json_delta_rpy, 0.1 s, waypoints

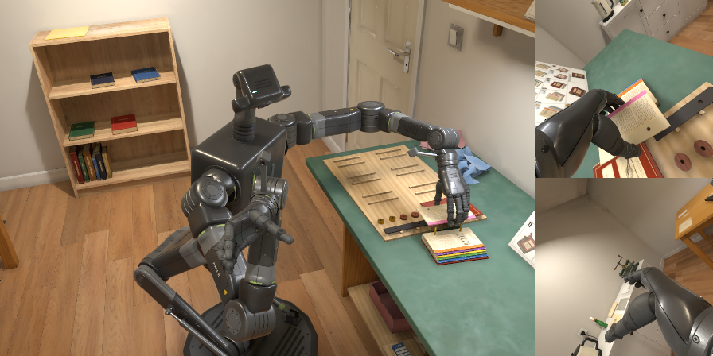R 381 -480 391, 78 -62 4, -62 -78 0, 96, tips 15 -12 123, 21 106 124, 4 106 125, -13 107 122, -28 104 102. L 598 235 72, -2 -2 -100, -60 80 -1, 84, tips 15 2 125, 21 -98 126, 4 -96 125, -13 -95 121, -27 -93 108. Base. Camera 758 -1066 955, -44 74 -51, 88 48 -6

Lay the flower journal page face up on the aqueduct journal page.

{"right": {"position": {"x": 0.0, "y": -0.7, "z": -0.4}, "rotation": {"roll": 0.0, "pitch": -0.1, "yaw": 0.0}}, "left": {"position": {"x": 30.5, "y": -51.0, "z": 0.2}, "rotation": {"roll": 0.0, "pitch": -0.6, "yaw": 1.2}, "grip": 0.72, "thumb": {"thumb_x": -0.5, "thumb_y": -4.0, "thumb_z": 0.6}, "index": {"index_x": 0.0, "index_y": 0.1, "index_z": 0.0}, "middle": {"middle_x": 0.1, "middle_y": 1.8, "middle_z": 0.0}, "ring": {"ring_x": 0.2, "ring_y": 2.4, "ring_z": 0.2}, "little": {"little_x": -0.3, "little_y": -2.2, "little_z": -0.8}}, "base": {"forward": -0.1, "left": -0.1, "turn_left": 0.0}}
